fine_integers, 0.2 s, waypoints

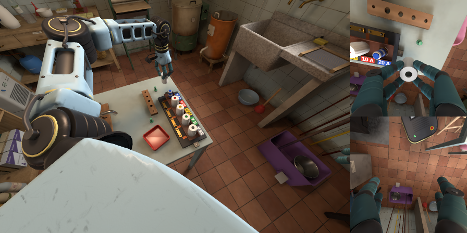R 388 -321 255, 0 0 -100, 38 93 0, 112, tips 19 -66 131, 19 66 131, -19 66 131, -19 -66 131. L 529 408 127, 0 1 -100, 31 95 1, 16, tips 19 16 130, 19 -17 130, -19 -15 130, -19 15 130. Base. Head 35 57. Camera 111 41 548, 44 31 -84, 57 -82 0
38782,-32068,25483,-6024,-30818,39,11170,1855,-6586,13115,1857,6570,13121,-1857,6570,13121,-1857,-6571,13121,52915,40783,12709,4977,30993,103,1629,1911,1594,13027,1857,-1655,13031,-1857,-1528,12991,-1857,1523,13002,0,0,0,6105,9952

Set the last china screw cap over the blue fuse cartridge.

38772,-32083,25486,-5927,-30838,-69,11170,1856,-6583,13116,1857,6567,13122,-1857,6567,13122,-1857,-6567,13122,50755,37392,15649,206,31470,10,246,1813,726,12708,1857,-201,12444,-1857,-171,12422,-1857,166,12425,50,8,-12,6102,9952
